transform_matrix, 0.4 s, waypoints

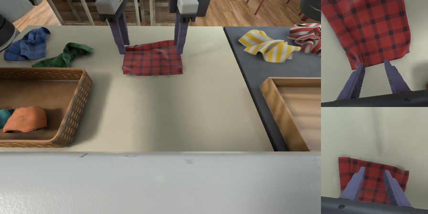R 598 -70 829, -1 0 -100, -99 -11 1, 47. L 599 143 828, -1 0 -100, -99 12 1, 49. Base. Head 0 60. Camera 137 0 1145, 50 0 -87, 0 -100 0
right matrix: 0.111 -0.994 -0.009 0.598 -0.994 -0.111 0.003 -0.070 -0.004 0.008 -1.000 0.829; gripper: 0.047
left matrix: -0.121 -0.993 -0.011 0.599 -0.993 0.121 0.005 0.143 -0.003 0.011 -1.000 0.828; gripper: 0.049
base: 0.000 0.000 0.000
head: 0.000 1.046

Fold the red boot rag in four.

right matrix: -0.008 -1.000 0.000 0.612 -1.000 0.008 0.002 -0.069 -0.002 0.000 -1.000 0.828
left matrix: -0.002 -1.000 0.001 0.612 -1.000 0.002 0.005 0.144 -0.005 -0.001 -1.000 0.828; gripper: 0.047
